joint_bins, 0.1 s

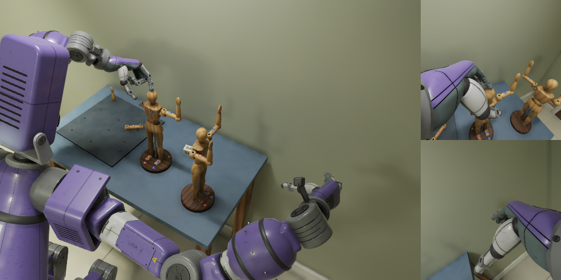R joints 131 111 -48 62 108 -80 29, 310 -695 359, 67 47 -57, 57 -82 0, 96, tips 15 -12 123, 21 106 124, 4 106 125, -13 107 122. L joints 148 22 -76 98 97 -56 73, 483 -153 350, -27 -60 -76, -90 43 -2, 29, tips 15 -16 124, 17 -77 125, 6 -44 74, -10 -40 66. Torso joints 230. Base. Camera -340 -616 1094, 68 19 -71, 33 -94 6

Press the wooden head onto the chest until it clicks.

128 128 128 128 128 128 128 255 128 128 128 128 128 128 128 128 128 128 128 128 128 128 128 128 128 128 128 80 128 128 128 128 128 128 128 128 128 128 128 128 128 128 128 128
